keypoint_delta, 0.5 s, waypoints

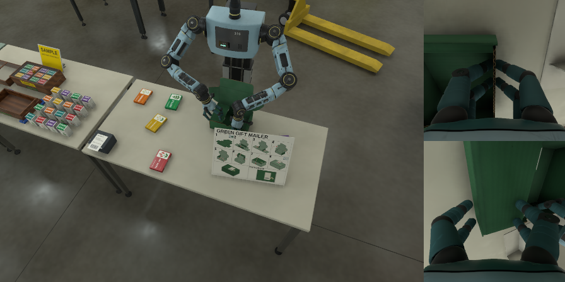R -36 1306 1069, 35 93 -13, 87 -37 -32, 70, tips 19 -43 131, 19 43 131, -19 43 131, -19 -43 131. L 101 1342 974, -1 100 0, -36 0 -93, 0, tips 18 6 129, 19 -6 129, -19 -6 130, -19 7 130. Base. Camera 2190, -4 83 56, 100 4 0

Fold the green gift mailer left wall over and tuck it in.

R534506494475488510406545534t500518498i500472496m500473496r500527496 L499507498501501497504501506t500479488i500531477m500532476r500467476 B500500500
